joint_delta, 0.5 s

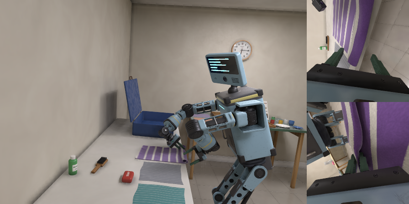R joints 96 9 -116 57 -49 97 -49, 394 -96 25, -79 0 -62, 62 1 -79, 12. L joints 96 9 -137 126 10 -105 51, 360 84 21, 82 2 -58, -58 -2 -82, 83. Torso joints 462. Base. Camera 515 1604 662, 8 -98 -16, -99 -9 6

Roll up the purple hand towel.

R500500500501500500500499 L503510506483496523487424 B500500500
